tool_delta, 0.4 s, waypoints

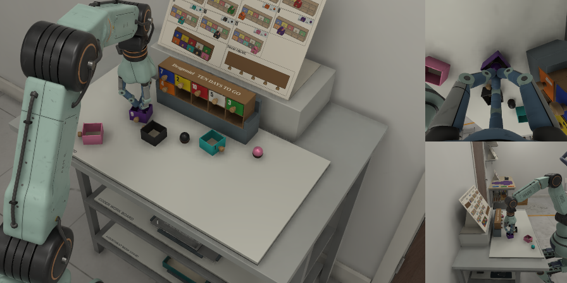R -165 867 1030, 0 100 1, 100 0 6, 4, tips 0 -10 147, 9 5 147, -9 5 147. Base. Camera 1732, 2 70 72, 100 -3 0

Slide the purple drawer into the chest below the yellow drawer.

R500500495500500500528t500485500i513507500m488507500 B500500500
